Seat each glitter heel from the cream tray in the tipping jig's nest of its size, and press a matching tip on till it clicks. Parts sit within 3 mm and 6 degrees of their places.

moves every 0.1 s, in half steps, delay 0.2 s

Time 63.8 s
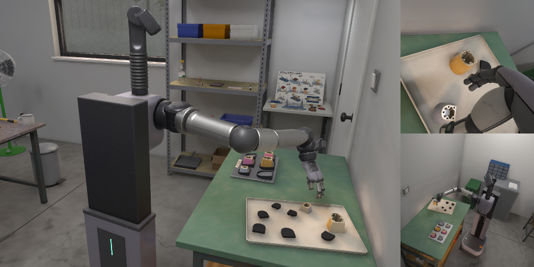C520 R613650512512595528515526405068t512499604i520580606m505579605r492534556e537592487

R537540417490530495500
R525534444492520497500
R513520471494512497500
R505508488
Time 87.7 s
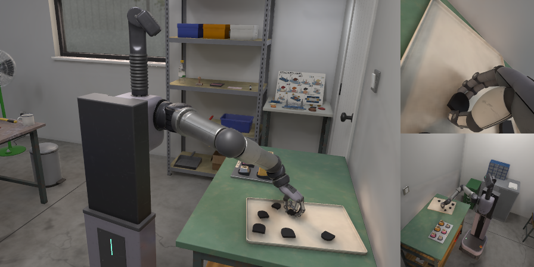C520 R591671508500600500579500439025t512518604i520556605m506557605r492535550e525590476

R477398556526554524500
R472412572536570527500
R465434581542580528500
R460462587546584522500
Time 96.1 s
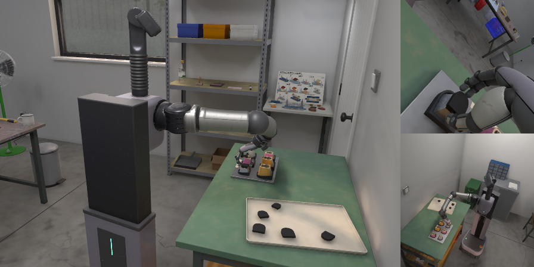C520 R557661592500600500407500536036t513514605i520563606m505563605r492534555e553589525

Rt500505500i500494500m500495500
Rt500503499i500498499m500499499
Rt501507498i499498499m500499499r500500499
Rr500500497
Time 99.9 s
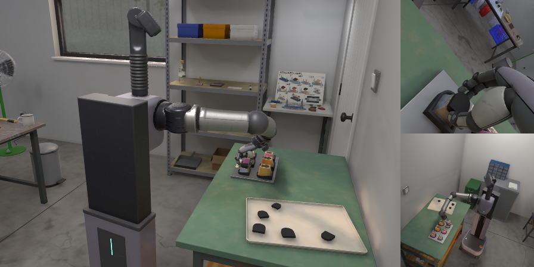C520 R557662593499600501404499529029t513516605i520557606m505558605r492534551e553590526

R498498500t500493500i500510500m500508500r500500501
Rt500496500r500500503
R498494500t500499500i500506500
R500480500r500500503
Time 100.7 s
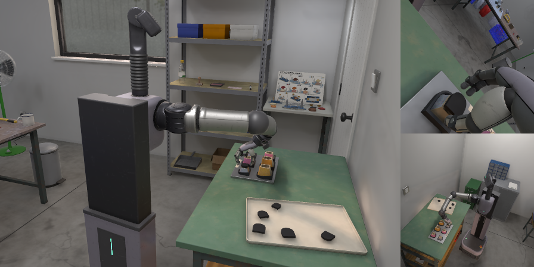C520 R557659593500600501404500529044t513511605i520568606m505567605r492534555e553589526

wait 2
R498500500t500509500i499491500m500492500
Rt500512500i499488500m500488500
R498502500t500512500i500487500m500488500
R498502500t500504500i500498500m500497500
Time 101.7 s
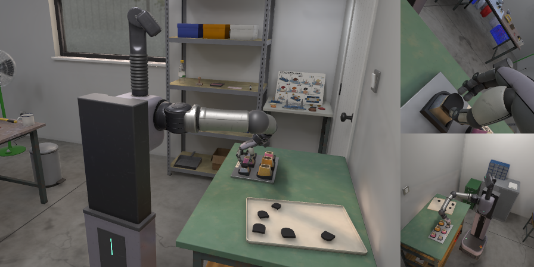C520 R557658593500600500404500528019t513524604i520556605m505556605r492534555e553589525

R498508500t500501500i500499500m500499500r500501500
R498516500
R498526500t499495502r500500501
R498534500
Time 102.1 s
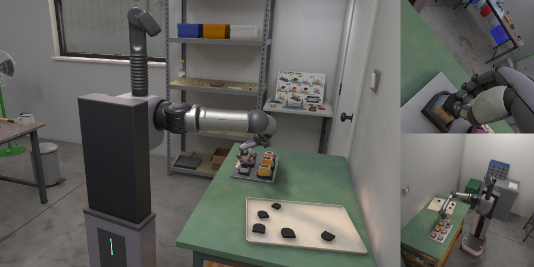C520 R557659593500600500404500529004t514532602i520549604m505549604r492534555e553589526

R500540500t499497501i500502500
R500542500t499497501m501502501
R502542498t499497501i501504501m501502501
R502540498t499496501
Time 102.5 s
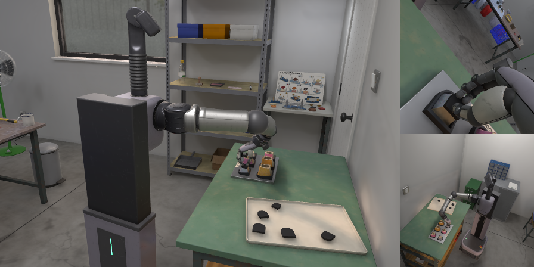C520 R557661593500600501404500529008t513529604i520549605m505550605r492534556e553589527

R504522498t500496501m500502501
R502502496t500504500i500501501m500498500r500500499
R502482496498500502500t501510497i499497499m499495498r500500497
R502464498t502516494i499494498m499492497
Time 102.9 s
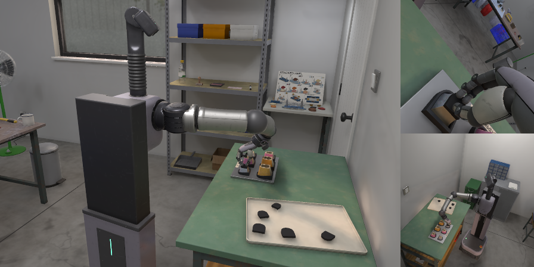C520 R557661593501600501404501529007t513530603i520549604m506550604r492534556e553590527

R498460498t499494502i500502501m500503501r500500501
R496470500
hold
Rt500495501
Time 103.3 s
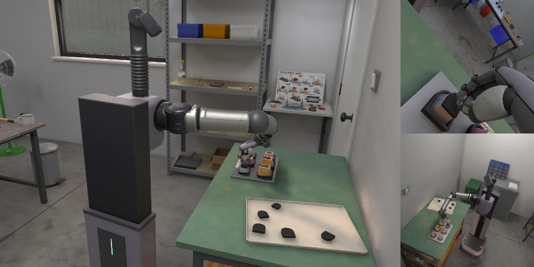C520 R558657593500600500404500529000t514538601i519547604m505545603r492534553e553589525

hold
hold
hold
R497494490500496500500t500494500i500506500m500506500
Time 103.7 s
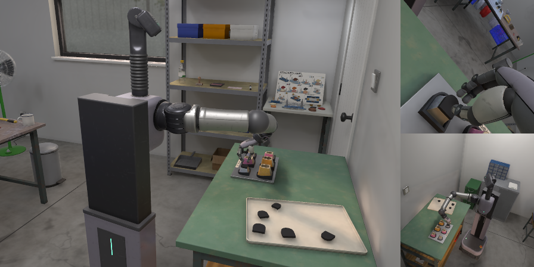C520 R558656593500600500404500529011t512527604i519551605m505551605r492534555e553588525

R498490474500490500500t500486500i500514500m500514500
R499490446500478500500t500481500i500519500m500519500
R499494418500468500500
R500498386500454500500
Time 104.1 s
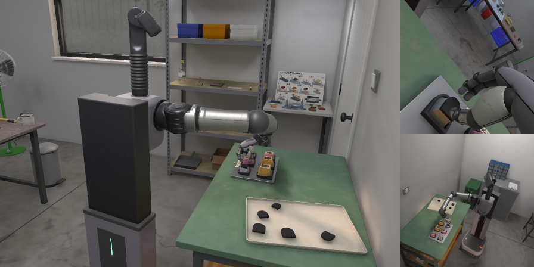C520 R558655590500600500403500526028t512519605i519560606m505560605r492534555e553588524

R506498362500444500500
R513498349500436500500
R524498343498434500500
R538498345498432500500
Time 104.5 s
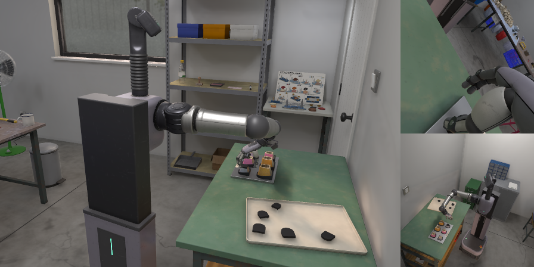C520 R558655575500600501400500505050t512508604i519571605m505571605r492534555e551589513

R550500346498432500500
R561504351498432500500
R569512357498434500500
R569530374496440500500
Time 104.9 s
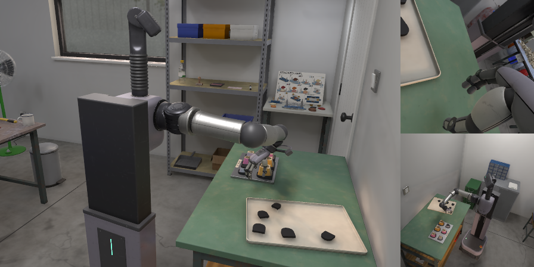C520 R565655547500600501407501463051t512507604i519571605m505571605r492534555e546592501

R564544393498450500500
R549548420498462500500
R535540447498474498500
R521524472498484498500
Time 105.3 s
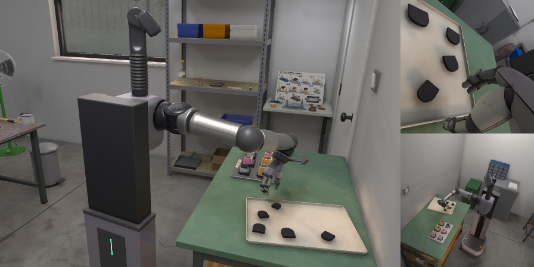C520 R575660526500600501423500436051t512507604i519571605m505571605r492534555e542594495

R509512489
hold
hold
hold
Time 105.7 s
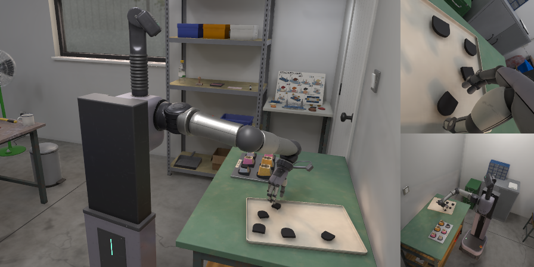C520 R579664521500600500430500429051t512507604i519571605m505571605r492534555e542594495

hold
hold
hold
R498498504
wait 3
R500510498t500505500i500496500m500496500
R502522496500502500500t500506500i500495500m500495500
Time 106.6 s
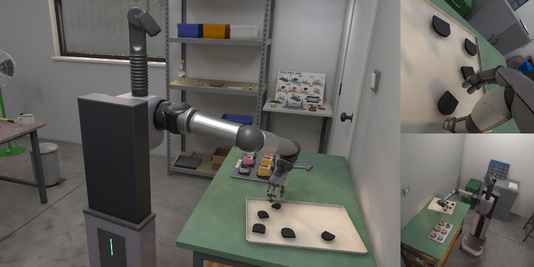C520 R579664521500600500430500429051t512507604i519571605m505571605r492534555e542594495

R502532496m500495500
R502536500t500505500i500495500m500495500
R500530500t500504500i500495500m500495500
R498520502t500504500i500495500m500495500
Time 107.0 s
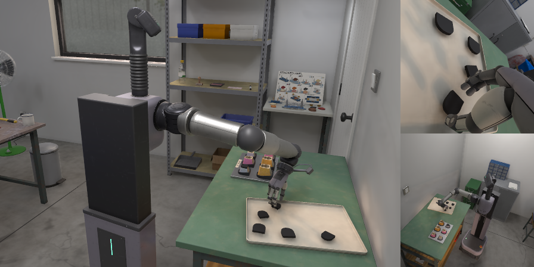C520 R580668521500600500429500429041t513513604i519567605m505566605r492534555e543594496

R498510500t500504500i500495500m500495500
Rt500504500i500495500m500495500
Rt500504500i500495500m500495500
Rt500501500i500499500m500499500
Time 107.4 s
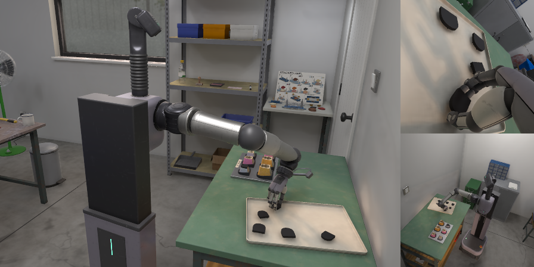C520 R580671521500600500429500429031t513517605i519561605m505560605r492534555e544594498

Rt500505499i500499499r500500498
hold
Rt500507499i500497499m500497499r500500497
Ri500496500
Rt501505499r500500498
Rr500501498
R498494502
R498484502
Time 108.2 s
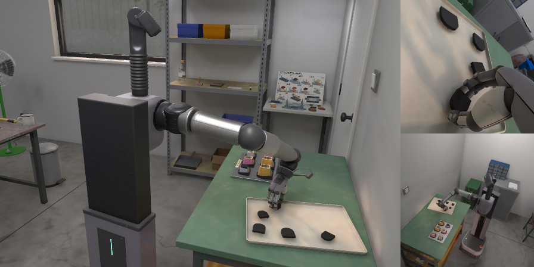C520 R580672521500600500429500429027t513519604i520559605m505559605r492534552e544594498

R499464510500496498500
R498440524502488498500
R496418550506476495500
R493406580509462493500
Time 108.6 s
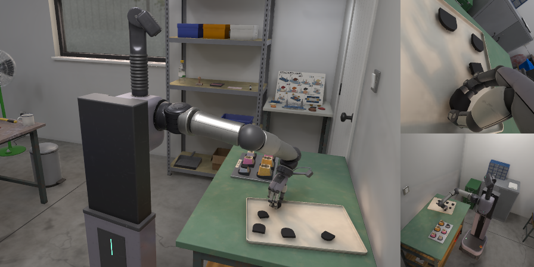C520 R580670521500600500429500429027t513519604i520558606m505558605r492535551e544594497

R490408610513446491500
R488422635515432491500
R489446652517424491500
R488470662519420494500
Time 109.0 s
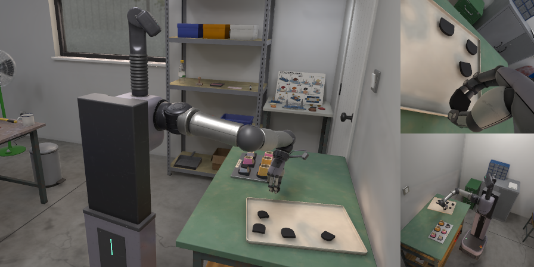C520 R579656532503600505444506418027t513519604i520558606m505558605r492535551e543593496

R490486664516420495500
R490496666514418499500
R490498666508418501500e532476615
R489500668504418500500e523480624
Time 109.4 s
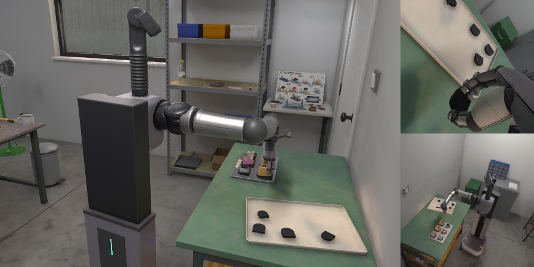C520 R578649557503599516484516403027t513519604i520558606m505558605r492535551e549590507

R489498668500418500500e514486636
R487498670498418498500
R487498670494418495500
R487498670491418491500
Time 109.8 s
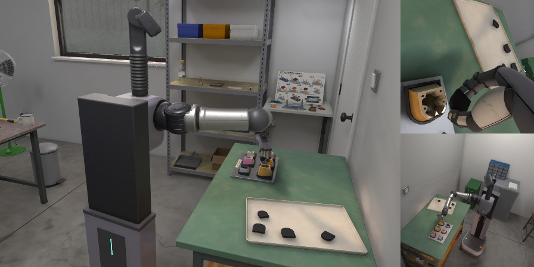C520 R576649584494598518529519406027t513519604i520558606m505558605r492535551e553586528

R487500668487420487500
R488500666487420485500
R487508653489426483500
R488522635491434483500
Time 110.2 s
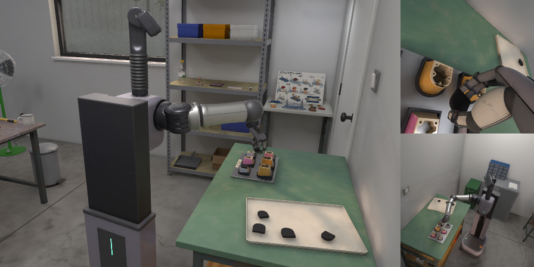C520 R574649612490599510569514429027t513519604i520558606m505558605r492535551e551584552

R491534606493448483500
R494536574497462488500
R496528544499476492500
hold
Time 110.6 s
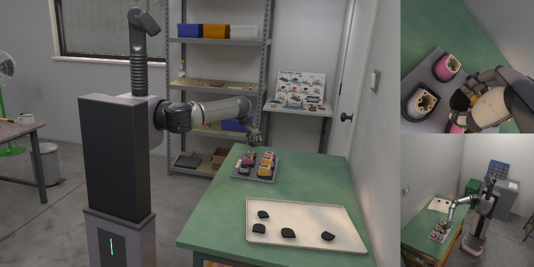C520 R572652633496600501590505457027t513519604i520558606m505558605r492535551e542586571

hold
hold
hold
hold
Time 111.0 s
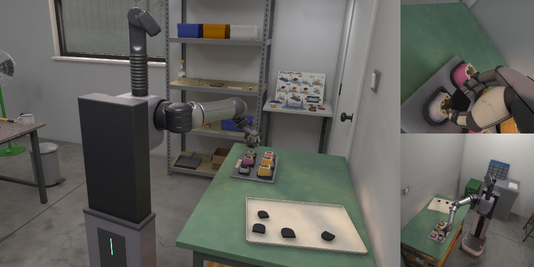C520 R572656641500600500595500470027t513519604i520558606m505558605r492535551e539589576

hold
R500496496
hold
hold
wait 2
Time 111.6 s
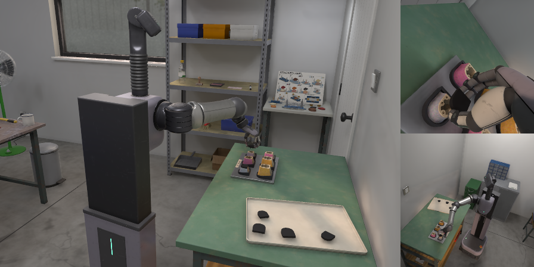C520 R572656641500600500595500470027t513519604i520558606m505558605r492535551e539589576

R496508500502498496500
R494518501
R496528500502498496500
R496528500
R498524500
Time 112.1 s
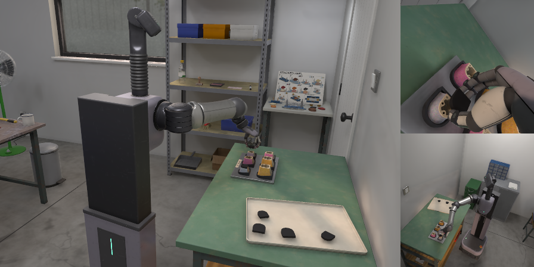C520 R572657641501600501596499471027t513519604i520558606m505558605r492535551e539589575

R498514500
hold
R498502498
hold
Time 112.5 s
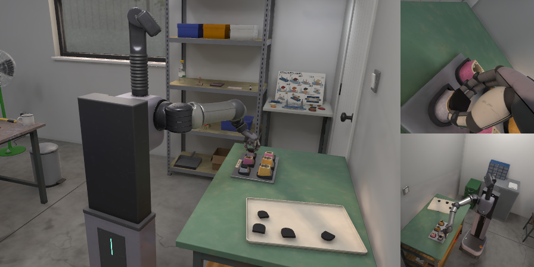C520 R572662641502600501596499471028t513518604i520559606m505558605r492535551e538591576

hold
hold
R498498500t500504500m500498500
Rt500502500i500499500m500499500
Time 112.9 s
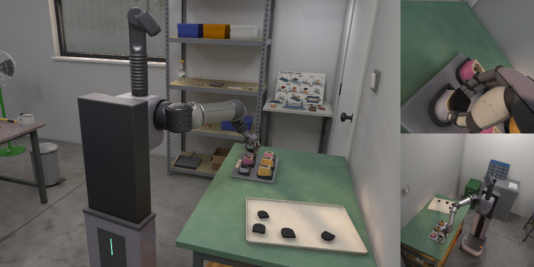C520 R572662641502600501596499471029t513517604i520559606m505559605r492535551e538592576

Rt500499500i500501500m500501500
R496498500t500498500i500503500m500502500
Rt500497500i500504500m500504500
Rt500496500i500505500m500505500
Ri500506500m500506500r500499502
R498494500r500499503
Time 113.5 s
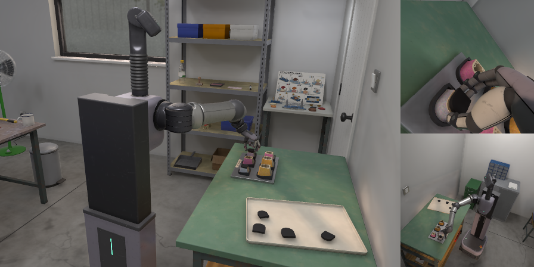C520 R572662641502600501596499471033t513515605i520561606m505561605r492535551e538592576

R498480500498500502500r500499504
R498466502
R496466502498500504500
R496478500
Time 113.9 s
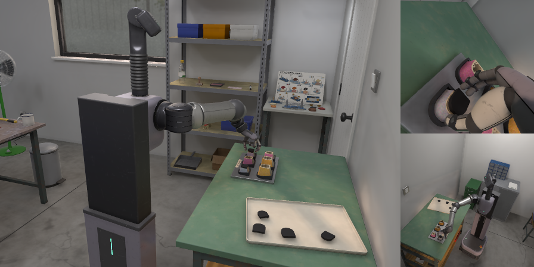C520 R572661641502600501596499471042t513512605i520567606m505566605r492534554e538591576

hold
hold
hold
R498500500t500509500i500491500m500491500
Rt500513500i500488500m500488500
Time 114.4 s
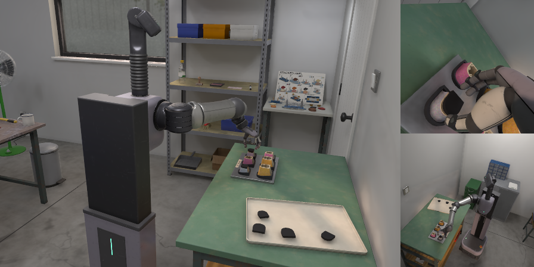C520 R572657641500600500596500471042t513512605i520567606m505567605r492534555e539589576

R498502502t500512500i500487500m500488500
Rm500494500
R496502500t500504500i500495500m500496500
Rt500501500m500499500
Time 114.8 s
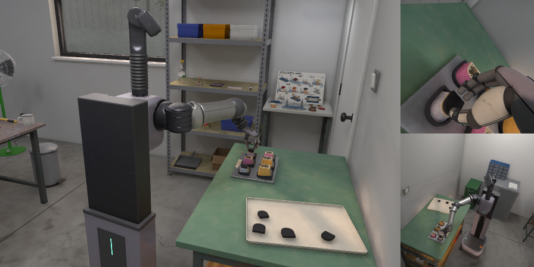C520 R572658641500600500596500471019t513523605i520555606m505555605r492534555e538589576

R496502500t500508498i499495498m500495498
R498502500t500502500i500500499m500499500
R498508500i500501500
R498514500
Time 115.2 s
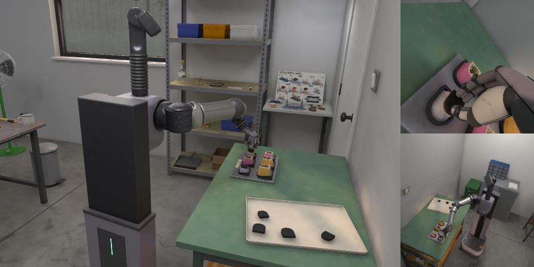C520 R572658641500600500596500471010t513528604i520550605m505551605r492534555e538590576

R498526500
R498536498
R498542498t500499500
R498544498
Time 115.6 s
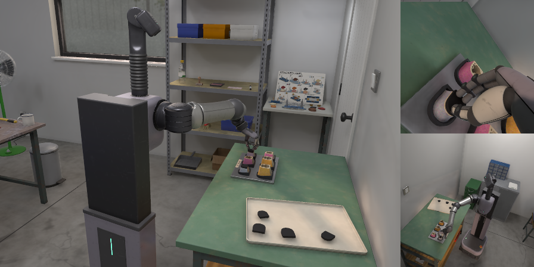C520 R572660641500600500596500471011t513528605i520551605m505551605r492534555e538591577

R498544500
R498540500
R500524500496500502500
R500504500t500498501e505502492
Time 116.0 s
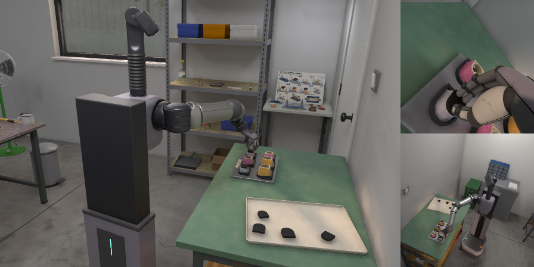C520 R572661641501600502596499471011t513528604i520551605m505552605r492534555e537592577

R500482500
R498464500
R498462500t500498501
R494470497t499500500
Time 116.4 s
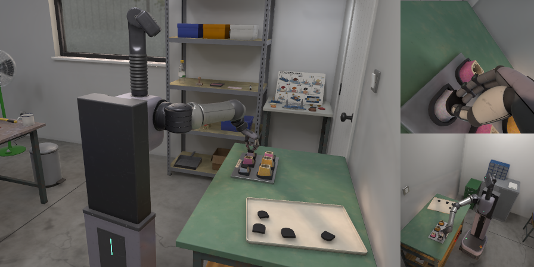C520 R572660641500600500596500471012t513527605i520552605m505552605r492534555e538592577

Rt500501500
hold
hold
R501488488500502500500t500497500i500503500m500503500
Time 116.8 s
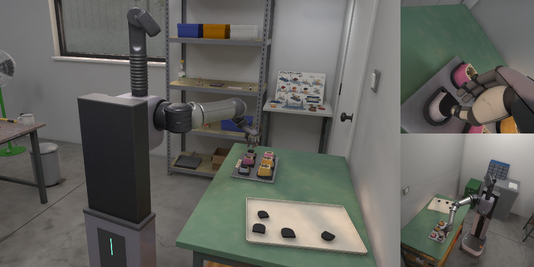C520 R572656641500600500596500471013t512526605i520552605m505552605r492534555e539589576

R504476474500506500500t500488500i500512500m500512500
R512466449500514500500t500480500i500520500m500520500
R519466425500520500500t500480500i500520500m500519500
R525476396500528500500
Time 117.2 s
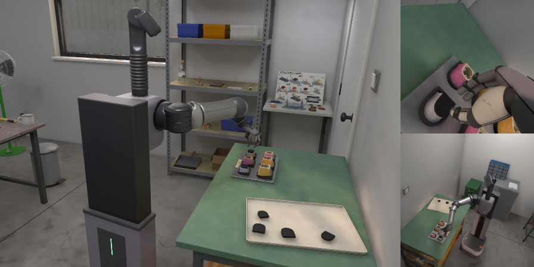C520 R572655640500600500595500470019t512524605i520555606m506556606r492534555e540588574

R527484374500534500500
R528492358500538500500
R525496352500540500500
R521498347500540500500
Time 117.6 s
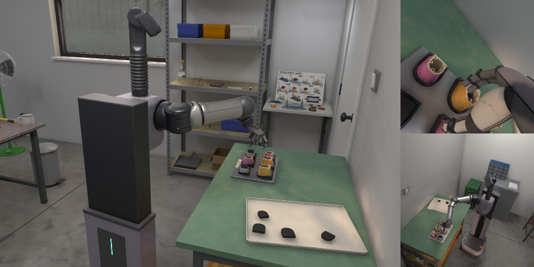C520 R577650622500600500589500455058t512504605i520575606m506574606r492534555e547584563

R514498345500540500500
R506500338498540500500
R498498335498540500500
R491498331498540500500
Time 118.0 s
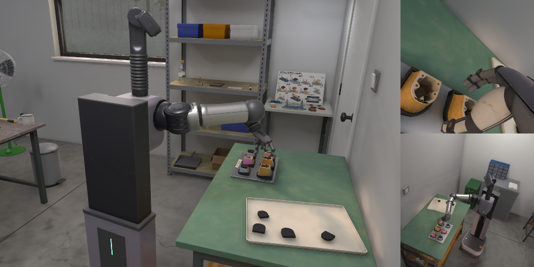C520 R581650597500600500577500436059t512503605i520575606m506574605r492534555e552583543

R483498330500540500500
R473500325500540500500
R465500322500540500500e446552341
R458500318500540500500e425548343
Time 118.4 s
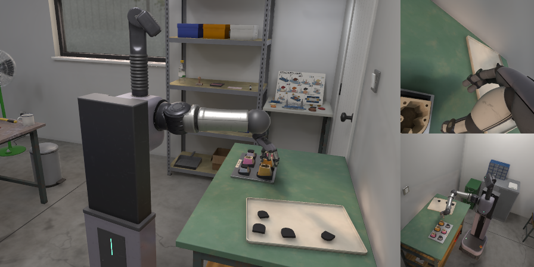C520 R580650570501600500561500421059t512503605i520575606m506574605r492534555e552587520

R452502315498540502500e407538347
R446514311498540502500e396506360
R442530314498540502500e392466376
R445552329498536500500e402446401
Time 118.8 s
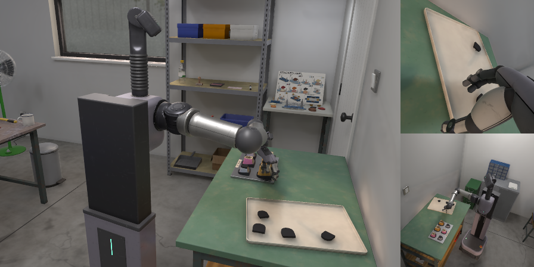C520 R573651540500600501542501409059t512503605i520575606m506574605r492534555e542595494

R453564353498532498500e420452433
R465562393498524498500e444470457
R474548427500516500500
R485528461
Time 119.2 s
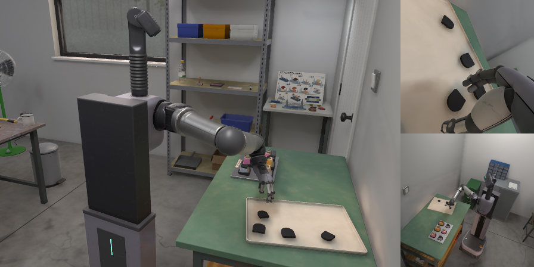C520 R566658515500600500524500403059t512503605i520575606m506574605r492534555e525589476

hold
hold
hold
hold
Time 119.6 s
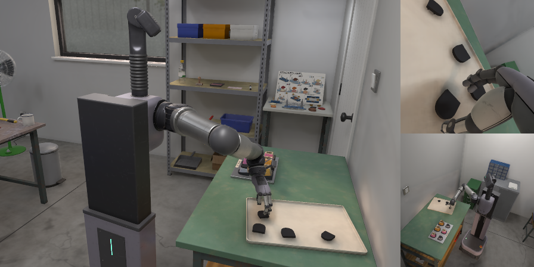C520 R562664505500600501518500402059t512503605i520575606m506574606r492534555e520587473

hold
R500500504
R499500506
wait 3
R500512504t500502500i500497500m500496500
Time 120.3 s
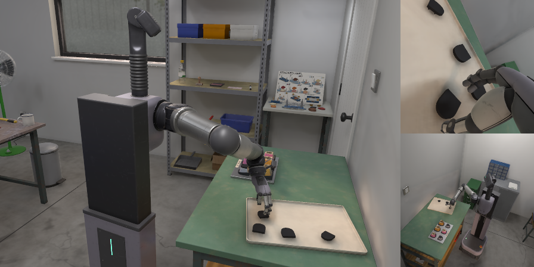C520 R562664506500600500518500402059t512503605i520575606m506574605r492534555e520587473

R502524504498502500500t500503500i500496500m500495500
R502534502m500495500
R502536502t500503500i500496500m500495500
R500530502500500500500t500503500i500496500m500495500
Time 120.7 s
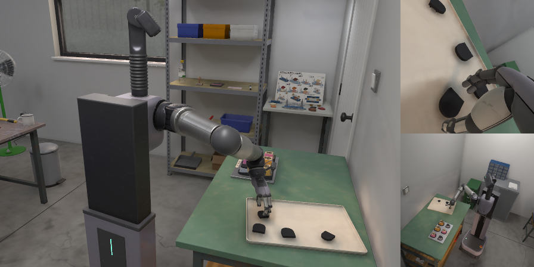C520 R562666506500600500518500402055t512505605i520573606m506572606r492534555e521588474

R498520502i500496500m500495500
R498510502t500503500i500495500m500494500
Rt500503500i500495500m500494500
Rt500503500i500495500m500494500
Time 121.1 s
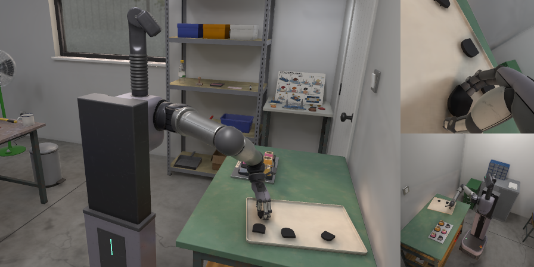C520 R563671506500600500517500401046t512508605i520568606m505565606r492534555e524589475

Rt500504500i500494500m500494500
Rt500504500i500494500m500494500
Rt500500499i500494500m500500499
Rt500501499i500499499m500498499
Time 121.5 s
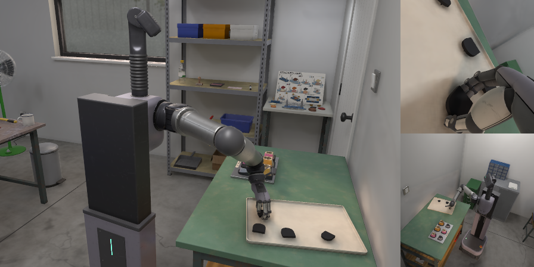C520 R563672506500600500517500401037t513510605i520561606m506559606r492534555e524589475

Rt500506499i500498499m500496498r500500499
Rt501508499r500500498
Rt500507500m500497499
Rr500500498
